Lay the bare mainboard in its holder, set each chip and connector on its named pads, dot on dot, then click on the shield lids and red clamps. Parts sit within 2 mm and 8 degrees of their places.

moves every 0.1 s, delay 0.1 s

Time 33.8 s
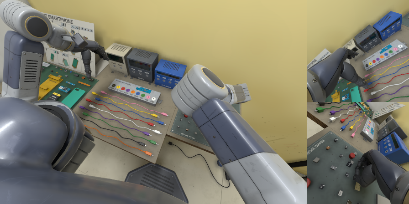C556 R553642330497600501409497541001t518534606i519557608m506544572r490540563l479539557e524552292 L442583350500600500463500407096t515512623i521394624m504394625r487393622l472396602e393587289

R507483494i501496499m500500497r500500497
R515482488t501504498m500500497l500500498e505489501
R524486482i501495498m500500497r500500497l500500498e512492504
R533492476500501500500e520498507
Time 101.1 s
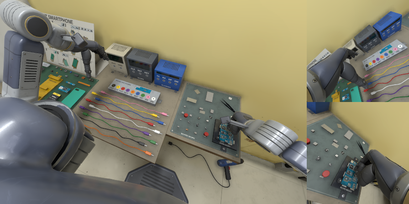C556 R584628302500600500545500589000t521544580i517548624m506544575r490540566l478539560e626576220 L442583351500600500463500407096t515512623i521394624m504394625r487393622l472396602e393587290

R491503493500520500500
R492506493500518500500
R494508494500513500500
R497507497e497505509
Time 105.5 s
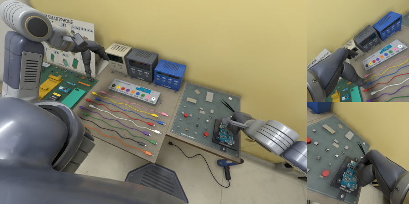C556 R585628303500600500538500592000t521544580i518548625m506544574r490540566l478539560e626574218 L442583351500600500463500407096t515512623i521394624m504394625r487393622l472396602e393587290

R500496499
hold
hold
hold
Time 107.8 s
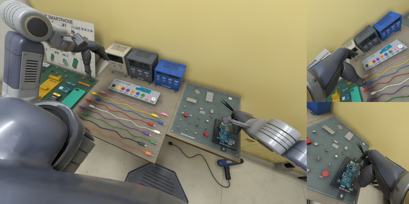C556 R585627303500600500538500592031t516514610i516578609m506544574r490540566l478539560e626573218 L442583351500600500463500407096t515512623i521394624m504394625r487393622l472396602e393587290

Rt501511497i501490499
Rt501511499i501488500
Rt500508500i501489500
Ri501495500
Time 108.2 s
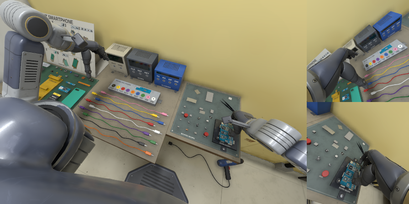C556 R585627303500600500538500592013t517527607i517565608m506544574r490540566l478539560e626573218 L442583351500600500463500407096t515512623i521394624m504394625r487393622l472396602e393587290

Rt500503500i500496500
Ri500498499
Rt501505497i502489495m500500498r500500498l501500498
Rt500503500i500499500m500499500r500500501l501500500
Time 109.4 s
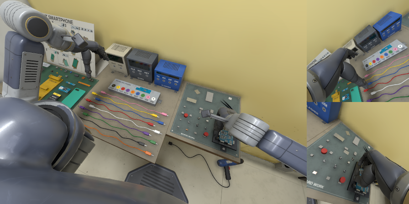C556 R564627309500600500543500590004t517533606i518561607m506543574r490540566l478539560e621580245 L442583351500600500463500407096t515512623i521394624m504394625r487393622l472396602e393587289

R449502514500504500500e465514562
R458505511500503500500e467513546
R471510507501502500500e476510528
R485513503
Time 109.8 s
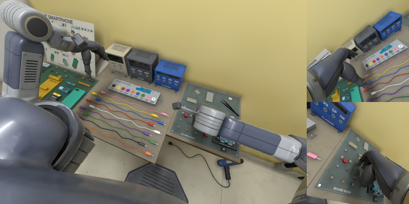C556 R546630314501600500548500588004t517533606i518561607m506543574r490540566l478539560e607586266 L442583350500600500463500407096t515512623i521394624m504394625r487393622l472396602e393587289

R495513500
R499511499
R500508499
R501504499
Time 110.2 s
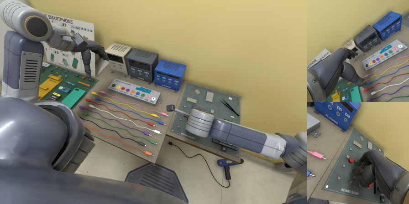C556 R544635314501600500548499588004t517533606i518561607m506543574r490540566l478539560e606588266 L442583351500600500463500407096t515512623i521394624m504394625r487393622l472396602e393587289

R501501499
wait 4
R501499498
hold
hold
hold
R501506499500498500500
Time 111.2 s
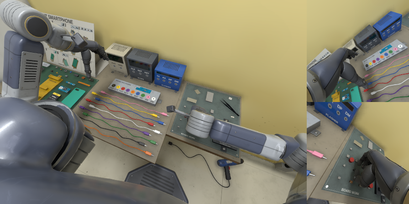C556 R544635314500600500548499588004t517533606i518561607m506543574r490540566l478539560e606588266 L442583351500600500463500407096t515512623i521394624m504394625r487393622l472396602e393587289

R501513499500496500500
R501513499
R501510499
R500507499e501499500
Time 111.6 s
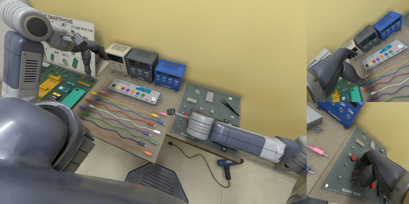C556 R545640314501600500544500590004t517533606i518561607m506543574r490540566l478539560e607590263 L442583351500600500463500407096t515512623i521394624m504394625r487393622l472396602e393587289

R500504499e501498500
hold
hold
hold
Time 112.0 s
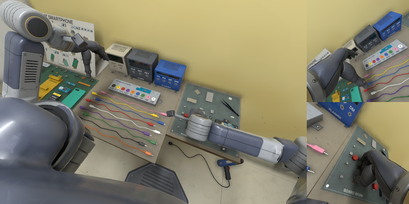C556 R545642314500600500545499590004t517533606i518561607m506543574r490540566l478539560e607590264 L442583351500600500463500407096t515512623i521394624m504394625r487393622l472396602e393587289

Rt500505500i500496500
hold
Ri501496500
Ri501495500
Rt500496500
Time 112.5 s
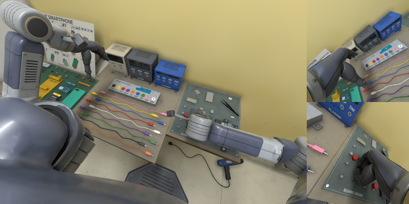C556 R545642314500600500545500590000t517537606i519557608m506543574r490540566l478539560e607590264 L442583351500600500463500407096t515512623i521394624m504394625r487393622l472396602e393587289

Ri500498500
Rt501500499i500500499m500500499r500500499l500500499
Rt500503499i500499499m500500497r500501498l501501498
Rr500500497l501500497
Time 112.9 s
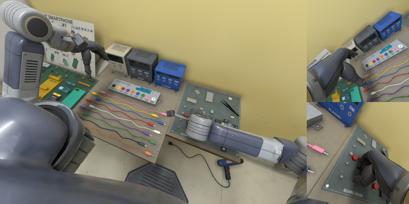C556 R545642314500600500545500590000t518536606i519555607m506543573r490540565l478539559e607590264 L442583351500600500463500407096t515512623i521394624m504394625r487393622l472396602e393587289

Rt500501501i500496501m500500501r500500501l500500501
Rt500501500i500499500m500500502l500500501
Rm500500499r500501500l500501500
R500499499m500500497r500500497l501501498
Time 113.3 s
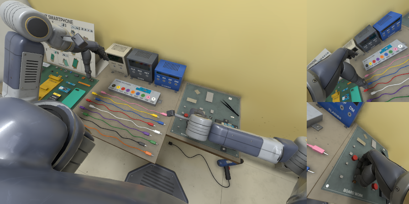C556 R545642314500600500545499590000t518536606i519554608m506543573r490540565l478540559e607589264 L442583351500600500463500407096t515512623i521394624m504394625r487393622l472396602e393587289

R500496499t500503499i500498499r500500497l501500497
R503493502m500500497r500500497l500500498
R508492507
R514495513501500500500
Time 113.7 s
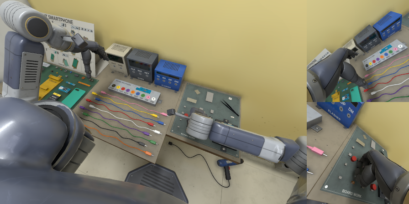C556 R546639316500600500545500590000t517537606i519555608m506543569r490540561l478540556e608588263 L442583351500600500463500407096t515512623i521394624m504394625r487393622l472396602e393587289

R519499519502500499500
R520503520502500499500e508493495
R516507515502500499500e506495496
R510507509
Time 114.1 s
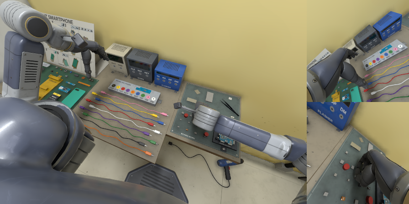C556 R554641324502600503544497590000t517537606i519555608m506543568r490541561l478540556e610586261 L442583351500600500463500407096t515512623i521394624m504394625r487393622l472396602e393587289

R504505503
R501503499
hold
hold
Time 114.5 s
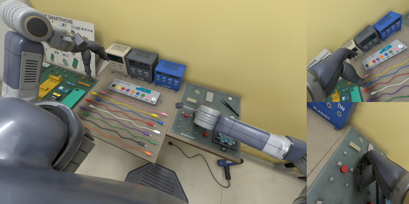C556 R555642325502600503544496589000t517537606i519555608m506543568r490541561l478540556e611586261 L442583351500600500463500407096t515512623i521394624m504394625r487393622l472396602e393587289

hold
Rt500501499i500499499
Rt501500500i500499500
Rt500498500i500502500
Rt500497500i500503500
Rt499495500i499506500
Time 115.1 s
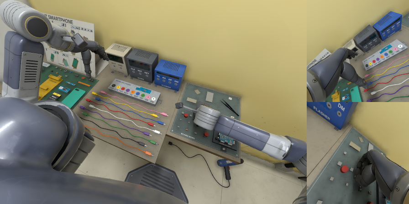C556 R555642325502600503544496589000t518536606i519555608m506543568r490541561l478540556e611586261 L442583351500600500463500407096t515512623i521394624m504394625r487393622l472396602e393587289

Rt500496500i499507500m500500502r500500502l500500502
Ri499505500
Rm500501503r500500503
Rm500500502l500500502
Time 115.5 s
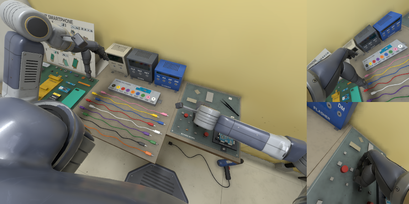C556 R555642325502600503544496589007t517531606i518563608m506544570r490540563l478540557e611586261 L442583351500600500463500407096t515512623i521394624m504394625r487393622l472396602e393587289

Rm500500502r500500502
Rm500500502r500500502l501500501
Rm500500502l501499501
Rm500500502
R500500499
R500502499
R500502499500501500500
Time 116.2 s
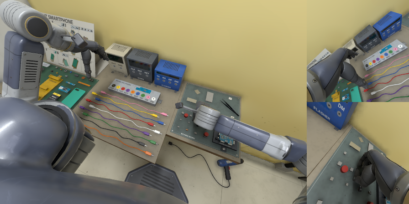C556 R555642325502600503544496589007t517531606i518563608m507543574r490540566l479539560e610587261 L442583351500600500463500407096t515512623i521394624m504394625r487393622l472396602e393587289

R500501499
R500501499
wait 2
Rt500504500i500495500
hold
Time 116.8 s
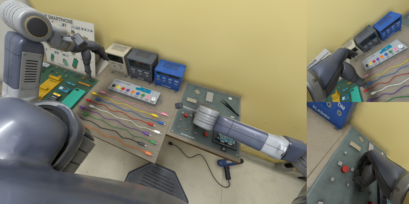C556 R555643325502600503545496589007t517531606i518563608m507543574r490540566l479539560e610587261 L442583351500600500463500407096t515512623i521394624m504394625r487393622l472396602e393587289

hold
Rt500502500i500495500
hold
Rt500502501i500496501
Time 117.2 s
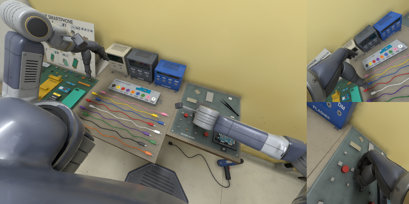C556 R555643325502600503545496589000t517536606i519557607m507543574r490540566l479539560e610587261 L442583351500600500463500407096t515512623i521394624m504394625r487393622l472396602e393587289

Ri500496500
Rt500499500i500499500
Rt501501498i501498498m500500499r500500499l500500499
Rt501502498i501497498m500500497r500500497l501500497
